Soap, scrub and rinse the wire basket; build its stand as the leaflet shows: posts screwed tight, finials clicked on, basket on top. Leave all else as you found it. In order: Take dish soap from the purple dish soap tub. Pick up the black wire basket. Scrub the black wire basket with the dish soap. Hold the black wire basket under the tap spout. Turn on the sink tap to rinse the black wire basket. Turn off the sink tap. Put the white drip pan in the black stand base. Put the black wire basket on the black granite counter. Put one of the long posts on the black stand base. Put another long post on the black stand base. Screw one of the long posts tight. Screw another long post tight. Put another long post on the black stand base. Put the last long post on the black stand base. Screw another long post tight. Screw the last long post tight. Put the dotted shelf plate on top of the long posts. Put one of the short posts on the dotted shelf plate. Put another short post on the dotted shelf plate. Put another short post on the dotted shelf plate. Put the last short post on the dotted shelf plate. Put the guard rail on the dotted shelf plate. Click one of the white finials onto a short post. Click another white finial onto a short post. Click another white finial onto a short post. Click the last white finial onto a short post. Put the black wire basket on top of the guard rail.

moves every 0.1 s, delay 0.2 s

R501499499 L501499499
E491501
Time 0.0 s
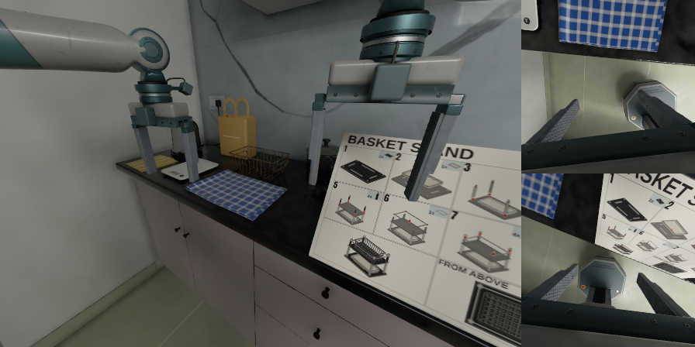C524 R536536315500600500593500462128e603486265 L441551359500600500593500463128e380489300 E522524

E469503
E437506
E403510
E375513
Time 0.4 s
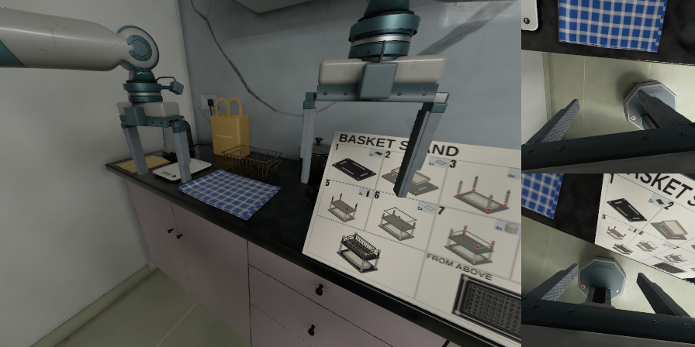C524 R527536318500600500596500472128e598485276 L428551353500600500596500472128e373489288 E516524

E357514
E352515
E360514
E382512
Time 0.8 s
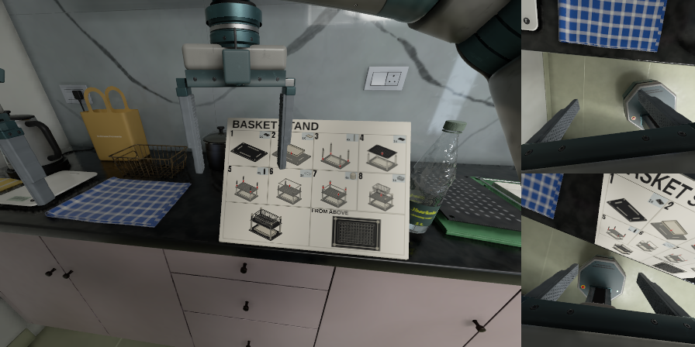C527 R474535321500600500596500527128e557484322 L371549298500600500596500527128e359488214 E484527

E413508
hold
hold
hold
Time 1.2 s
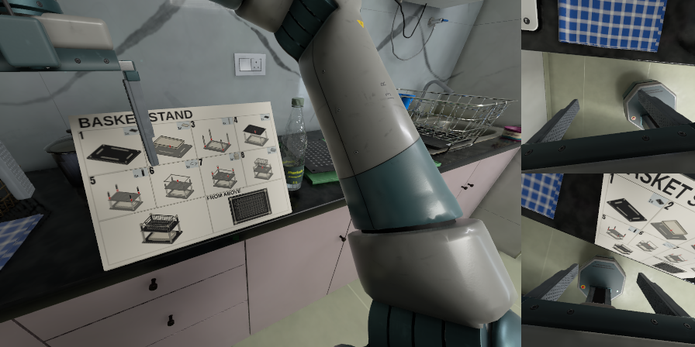C530 R437534303500600500577500564128e512483339 L353548240500600500577500564128e376487159 E460530

hold
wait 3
L502498499
R502497499 L502496499
R502494499e499495500 L502493499e499494501
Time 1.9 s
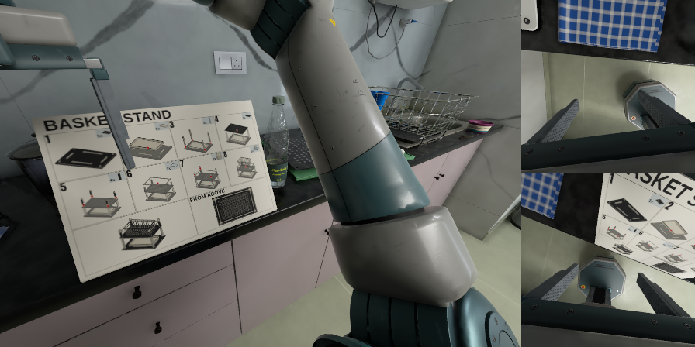C530 R435534301500600500575500566128e509483339 L352548236500600500575500566128e378487155 E458530

R502489499e499490501 L501488500e499489502
R501484500e499485501 L501484500e499484502
R501480500e499481501 L501480500e499480502
R501475500e499477501 L502476500e499476502
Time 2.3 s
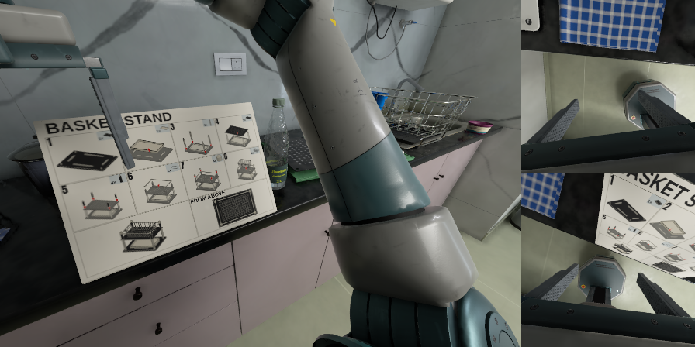C530 R435534301500600500575500566128e509483339 L352548236500600500575500566128e378487155 E458530

R502471500e499474500 L502471500e499473502
R502467500e499472500 L502467500e500471502
R502467500e499472499 L501466500e500471503
R502468500e498473499 L501467500e500471503
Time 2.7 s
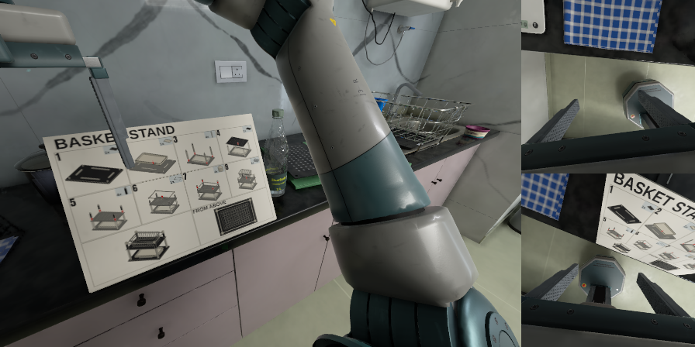C530 R435533301500600500575500566128e509483339 L353548236500600500575500567128e378487155 E458530

R502471500e498474500 L502469500e500472502
R501472500e498474500 L502471500e499473502
R501472500e499474500 L502471500e499473502
R502473500e499474501 L501473500e499474502
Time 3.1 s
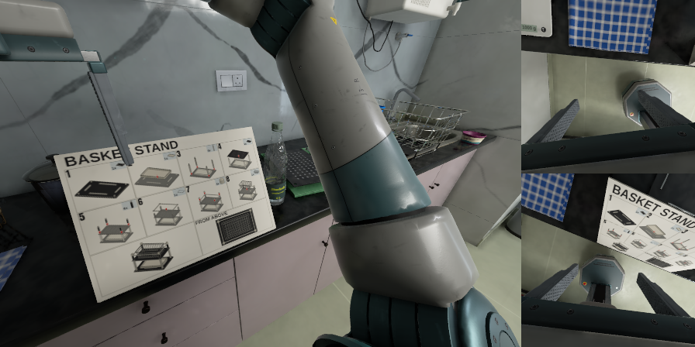C530 R435532301500600500575500566128e509483339 L353546236500600500575500566128e379486155 E458530

R502472500e499474501 L501472500e499473502
R502473500e499474501 L501473500e499473502
R502472500e498474501 L502472500e499473502
R502473500e498474501 L502472500e499473502
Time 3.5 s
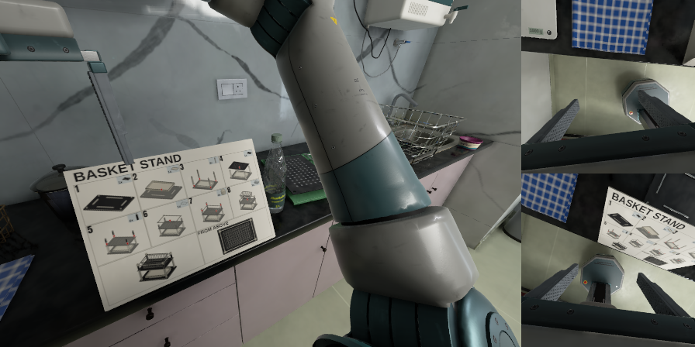C530 R435532301500600500575500566128e509483339 L352546236500600500575500566128e379486155 E458530

R502473500e499474501 L502472500e499473502
R501473500e499474501 L502473500e499473502
R501472500e499474500 L502472500e499473502
R502471500e498474500 L501472499e499473502
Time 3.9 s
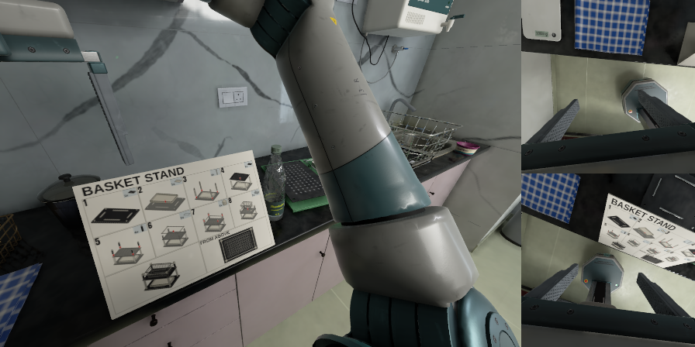C530 R435532301500600500575500566128e509483339 L353547236500600500575500566128e379486155 E458530

R502472499e499474500 L501471499e499473502
R502473499e499474501 L502472499e499473502
R502472500e499474500 L502471500e499473502
R502474500e499475501 L502473500e499474502
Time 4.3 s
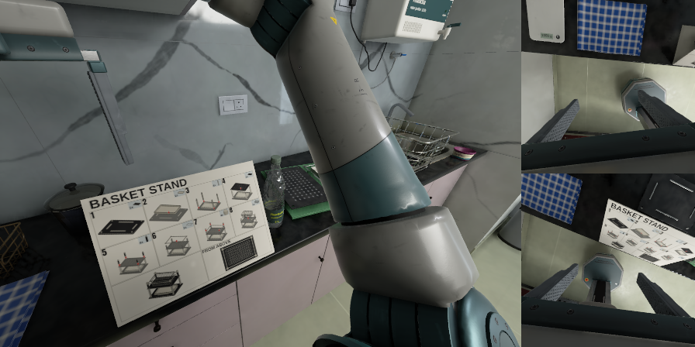C530 R435532301500600500575500566128e509483338 L352547236500600500575500567128e379486155 E458530

R502472500e498475501 L502472500e499474502
R502473500e498475501 L502473500e499473502
R501472500e498474501 L502472500e499473502
R502473500e499474501 L502473500e499473502
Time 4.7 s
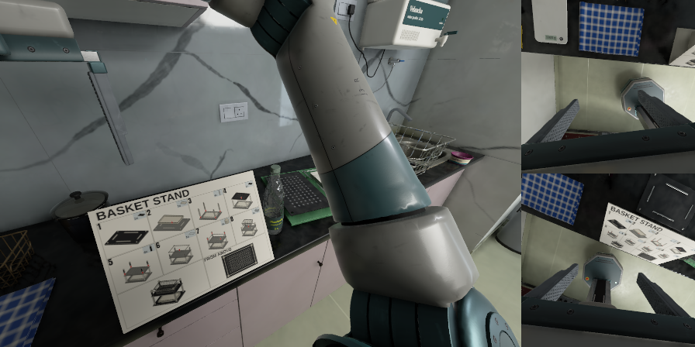C530 R435532301500600500575500566128e509483339 L353546236500600500575500566128e379486155 E458530

R502473500e499474500 L502472500e499473502
R502473500e499474500 L501472500e499473502
R502472500e499474500 L501472500e499473502
R502473500e498474501 L502473500e499473502
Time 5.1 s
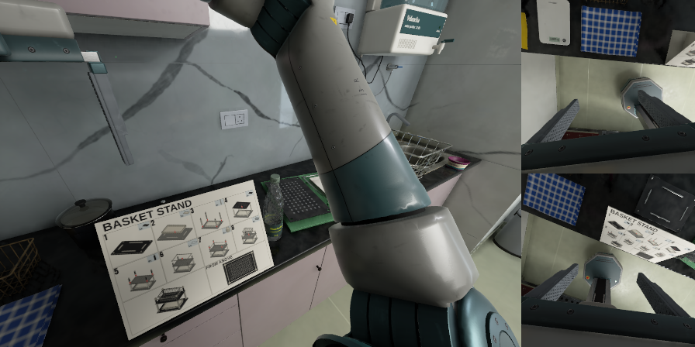C530 R435532301500600500575500566128e509483338 L353547236500600500575500566128e379486155 E458530

R502473500e498474501 L502472500e498473502
R502472500e498474501 L502471500e499472502
R502471500e498473500 L502470500e499472502
R502471500e498473500 L502471500e499472502
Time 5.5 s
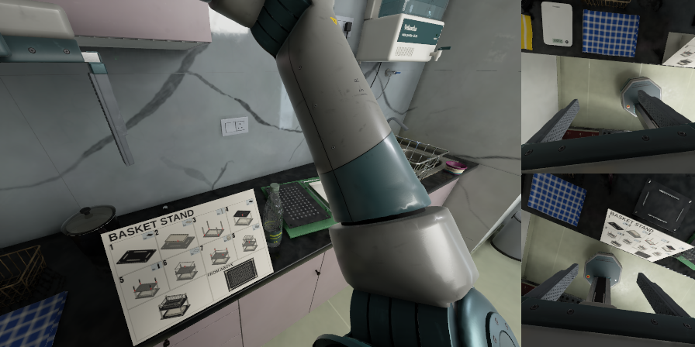C530 R435532301500600500575500566128e509483339 L353547236500600500575500566128e379486155 E458530

R502472499e498473500 L502471500e499472502
R502473499e498474501 L502473500e498473502
R502476500e498475502 L502476500e498474502
R502480500e499477502 L502480499e497477501
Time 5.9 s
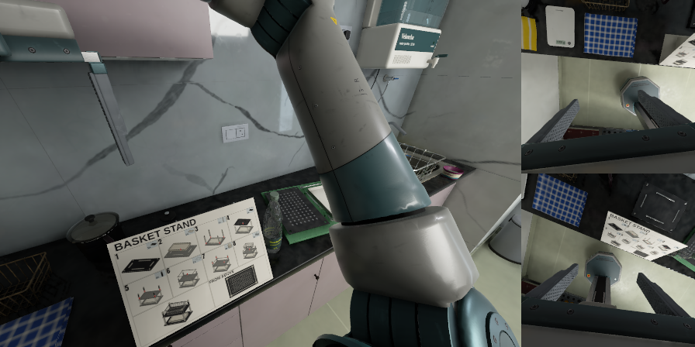C530 R435532301500600500575500566128e509483339 L353547236500600500575500566128e379486155 E458530

R502484500e499483502 L502484499e498482501
R502489500e499489501 L502488500e498488502
hold
hold
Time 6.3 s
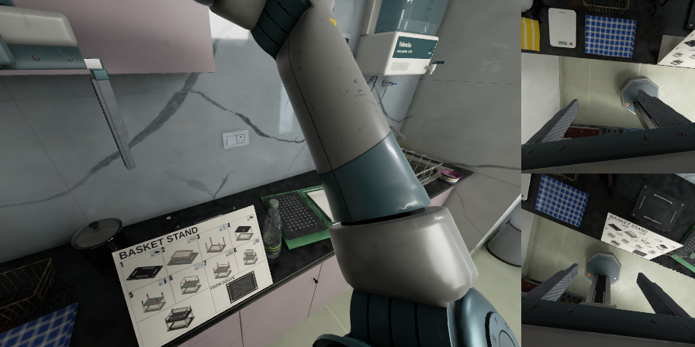C530 R435534301500600500575500566128e509483339 L353549236500600500575500566128e378487155 E458530

hold
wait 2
L502498499
L502498497501500500500
L501497495
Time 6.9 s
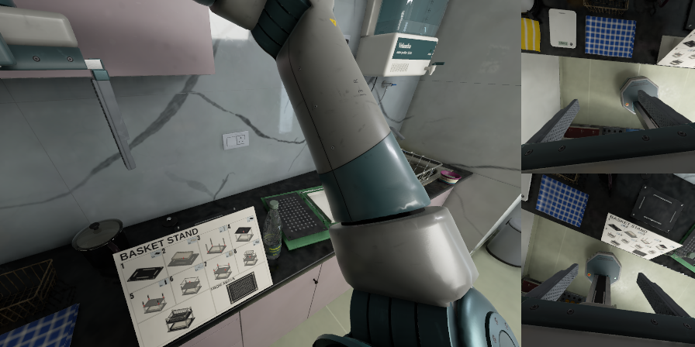C530 R435534301500600500575500566128e509483339 L353548236500600500575500566128e378487155 E458530

L500497493502499499500
L499496491503499498500
L499495489504499497500e500508486
L499495486505499497500e501509483
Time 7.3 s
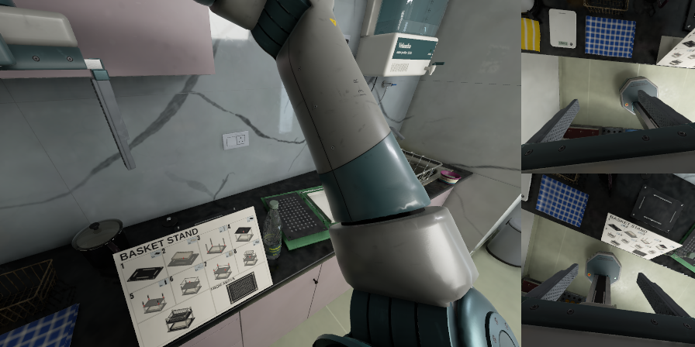C530 R435534301500600500575500566128e509483339 L352548234501600502574498567128e378488152 E458530

L499495484506499497500e501511480
L499495482507499496500e500515477
L499495481508500496500e499518475
L499495480509500495500e499521473
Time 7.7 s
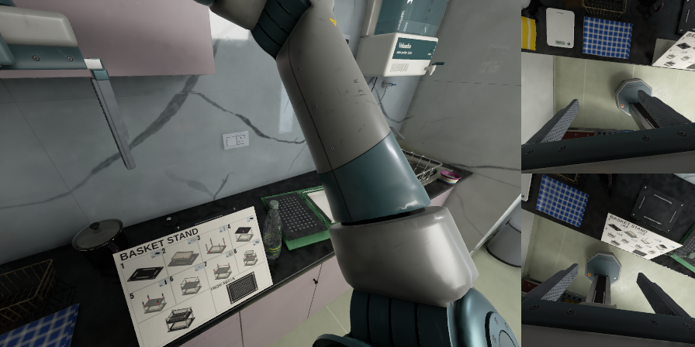C530 R435534301500600500575500566128e509483339 L351547229505600508573490567128e379492145 E458530

L499496479509500494500e498525472
L500497479510501493500e498528472
L500499479511502493500e497532472
L501500480512503493500e497535472
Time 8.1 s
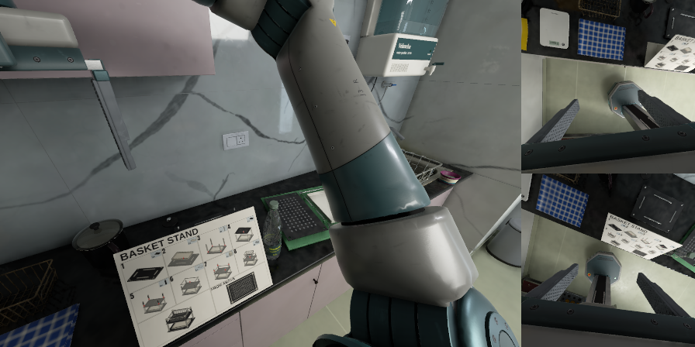C530 R435534301500600500575500566128e509483339 L350546223512597519572478566128e378501135 E458530

L502502481513503493500e495539473
L503503483514504492500e494543475
L504504486515506492500e492546478
L505505489516507492500e491548482
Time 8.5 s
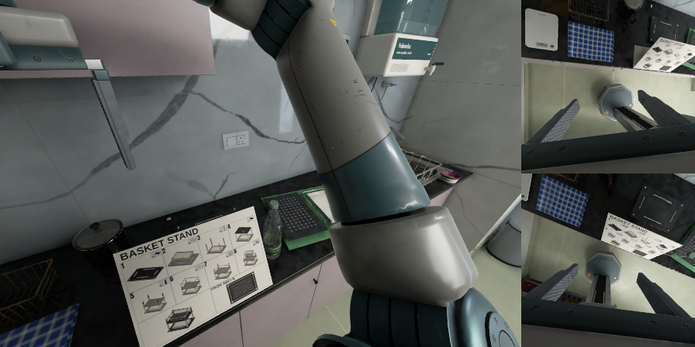C530 R435534301500600500575500566128e509483339 L350546216521592533572463559128e377514125 E458530

L506505493517509492500e489550486
L507506496517510492500e487552491
R502499500 L508506500517512492500e484554497
L509506504518513492500e482554503
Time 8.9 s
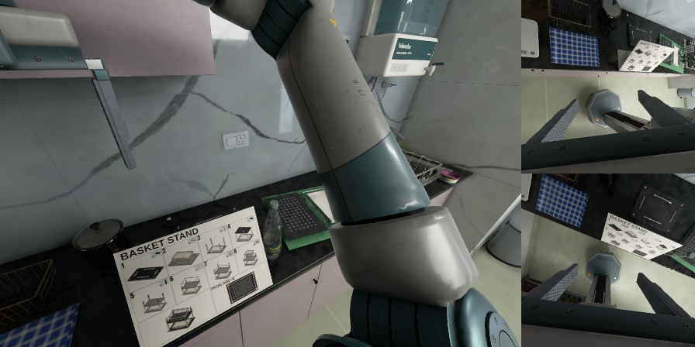C530 R435534301500600500575500566128e509483340 L351548214533582548572446543128e374531120 E458530

L510505509518515492500e481552509
L512503513519516493500e478551515
L514501516519517494500e477550522
Re498499499 L516498520519519495500e476549528
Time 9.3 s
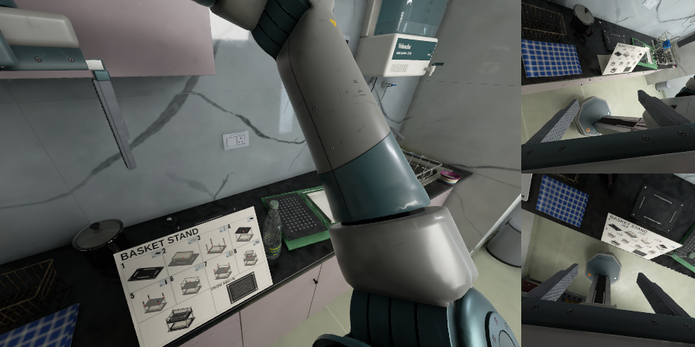C530 R435534302500600500575500566128e509483340 L353550216548567557572433519128e368549122 E458530

L517496523519520496500e474545535
L519494527518522497500e472542543
L520493532518522498500e470538551
L520492536516521499500e471530555
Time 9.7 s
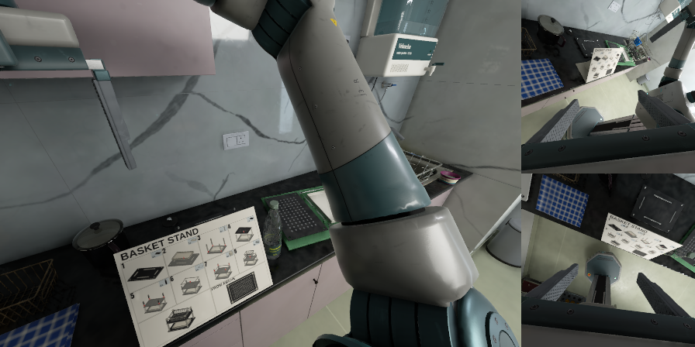C530 R435534301500600500575500566128e510483339 L358550223564552557569428488128e360564131 E458530

L519494540513520500500e473523558
L517498544509518501500e475516560
L514506550504514503500e477507560
L510516556498510506500e480500559
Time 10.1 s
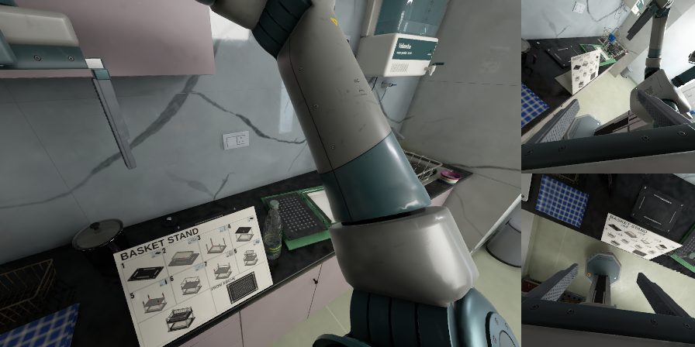C530 R435534301500600500575500566128e510483339 L364548235576543548562432462128e351572149 E458530

L506526560492505508500e483494556
L501534561488501510500e486489552
L497541558486498512500e489486546
L494544553485496514500e492484539
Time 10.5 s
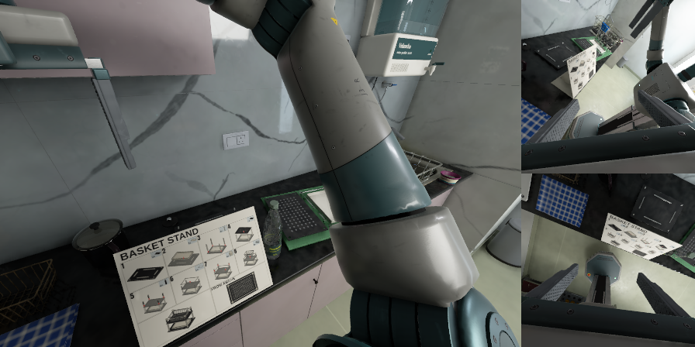C530 R435534301500600500575500566128e510483339 L366555254577551538563434460128e345571168 E458530

L492544547484494516500e493482538
L490543542484494517500e495482536
L488541538485494518500e496480535
L486538534486495519500e497478531
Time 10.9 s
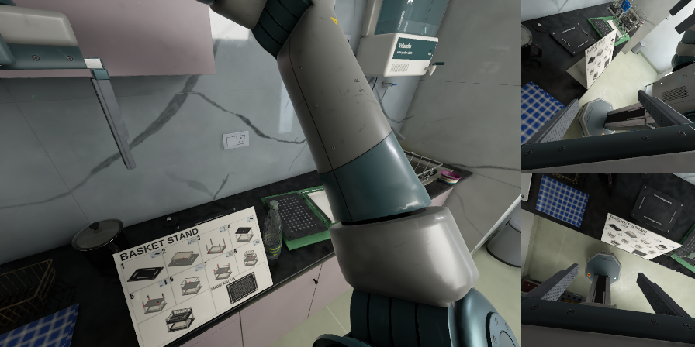C530 R435534301500600500575500566128e510483338 L363569270566569530575439474128e343565181 E458530

L484535529487495519500e499477529
L483531524488495519500e500478527
L481527520489496519500e501478525
L480524517490496519500e501478526
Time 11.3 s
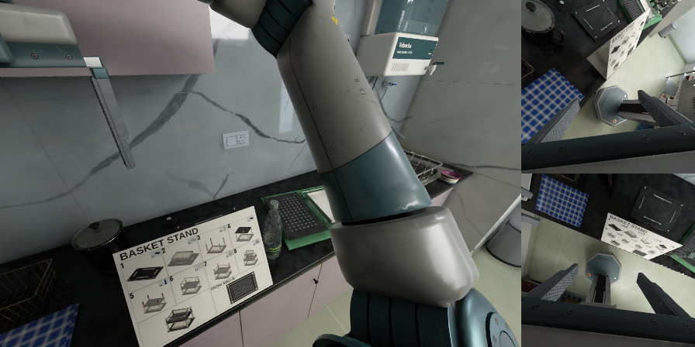C530 R435534301500600500575500566128e510483338 L358582281549585521587453486128e342558190 E458530

L479519514490496519500e502479525
L480515512491497518500e503477521
L480513509492497517500e503481521
L480509508493497516500e504480518
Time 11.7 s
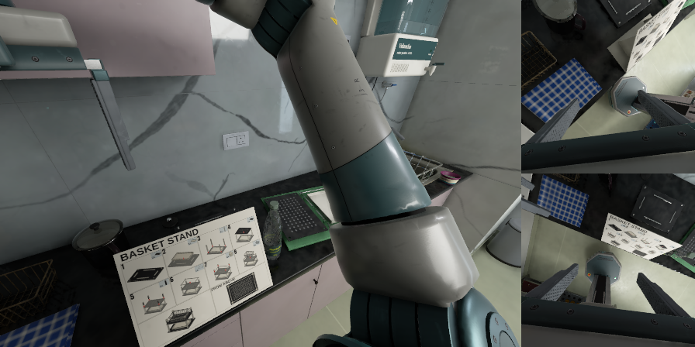C530 R435534301500600500575500566128e510483338 L351590286530595512595471494128e343551198 E458530

L480506506494497515500e504482515
L482504504495498513500e504483513
L484502502495498512500
L486501502496499510500
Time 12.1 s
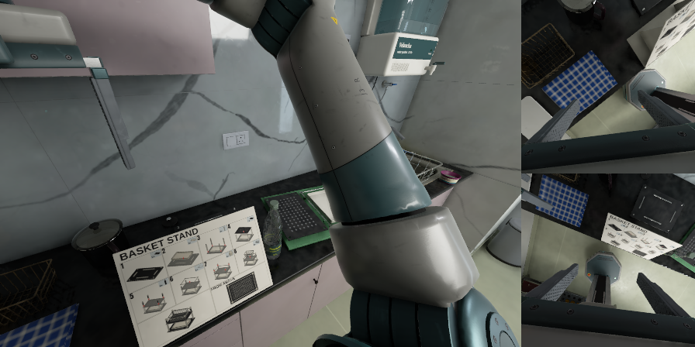C530 R435533301500600500575500566128e510482338 L344592288513599505599487499128e344544202 E458530

L489501502497499509500
L491500501497499507500e502493509
L494499500498499505500e502492506
L496498500
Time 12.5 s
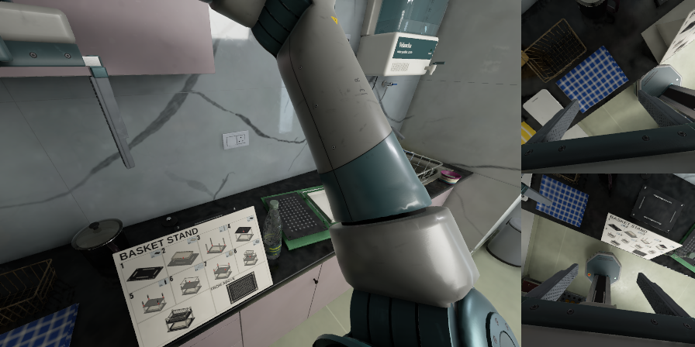C530 R435533301500600500575500566128e510482338 L339593289503600501600497500128e345542205 E458530

hold
L501499500500500501500
hold
hold
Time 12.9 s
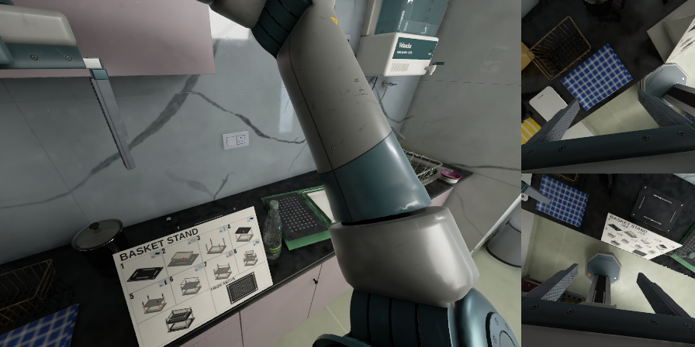C530 R435534301500600500575500566128e510483338 L338593289501600500600499501128e345540205 E458530

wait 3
L502498500
L503498500
hold
L503498500
hold
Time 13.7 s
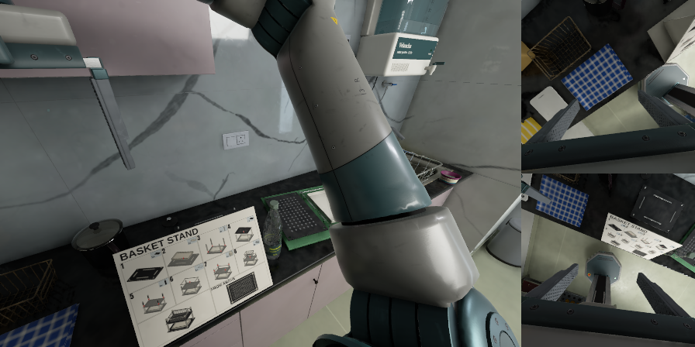C530 R435534301500600500575500566128e510483338 L338593289500600500600500501128e345540205 E458530

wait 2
R502500498499501500500
R501502494496502501500
R500505488493505501500
R499508481489507501500
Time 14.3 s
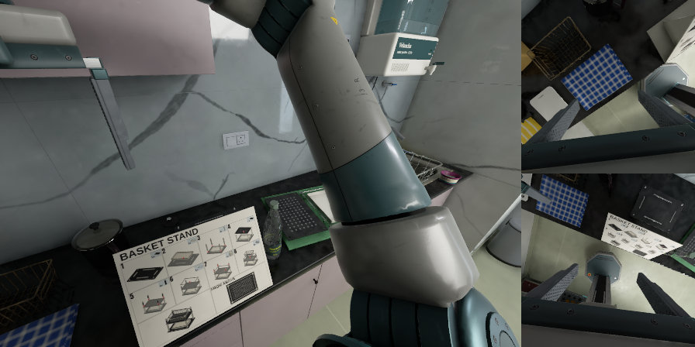C530 R435534300500600499575501566128e510483338 L338593289500600500600500501128e345540205 E458530

R498509474486510500500
R497510467482513499500
R496509461477516498500e497515514
R496507455473520497500e498518517
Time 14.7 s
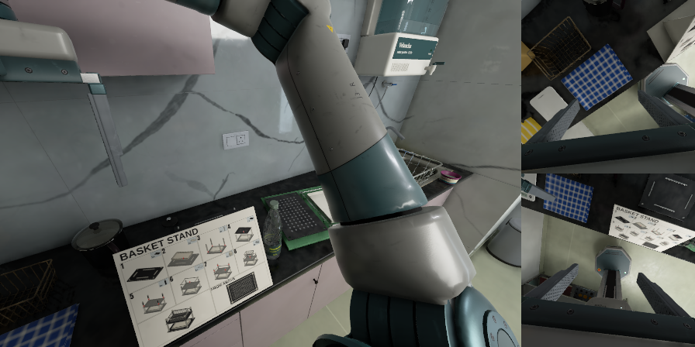C530 R434537293499599485582510557128e509486341 L338593289500600500600500501128e345540205 E458530

R495502451470523495500e499520519
R495497448467527491500e498524521
R493490448463530487500e498527522
R490483449460533483500
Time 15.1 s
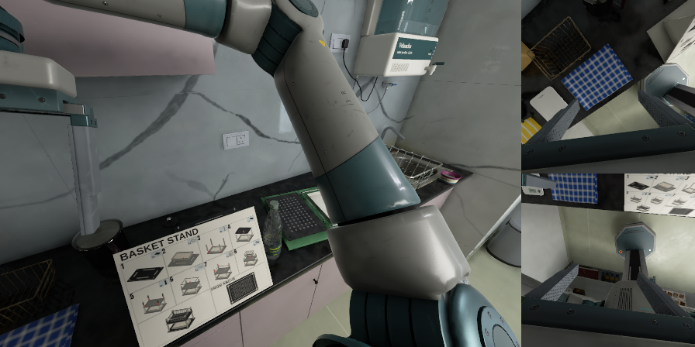C530 R431539277496589455593519530128e509491346 L338593289500600500600500501128e345540205 E458530

R486476453458535478500
R482469459456536473500
R478464467454537467500
R472462479452538462500
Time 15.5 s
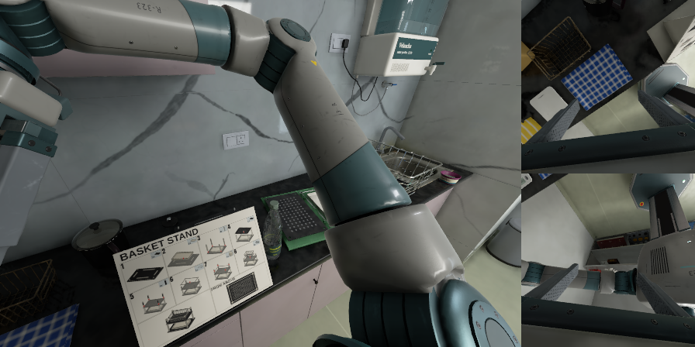C530 R427533261489563423599501487128e509500353 L338593289500600500600500501128e345540205 E458530

R466463492450538457500
R460467506449538452500
R456475519448536448500
R453487531448535445500e505545522
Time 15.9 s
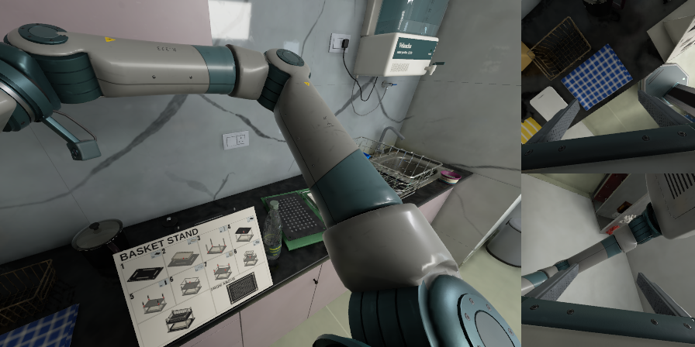C530 R416521256471523407574444463128e510511360 L338593289500600500600500501128e345540205 E458530

R452501541448533443500
R453516549448531442500
R457532553448530442500
R464549554450528442500
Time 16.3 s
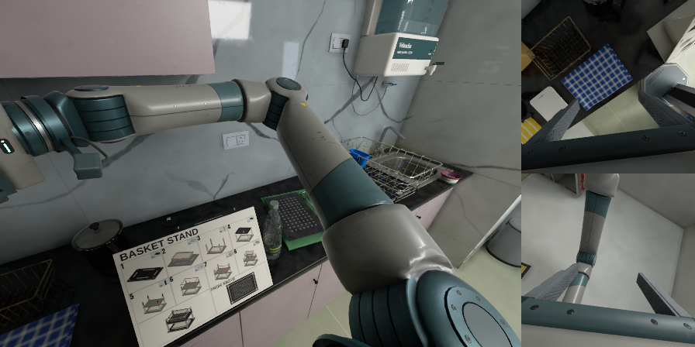C530 R400519268443498418511401495128e512523366 L338593289500600500600500501128e345540205 E458530

R472563553452527443500
R482574550454526445500
R492582544456526447500e510536510
R503586537459525449500e510532508
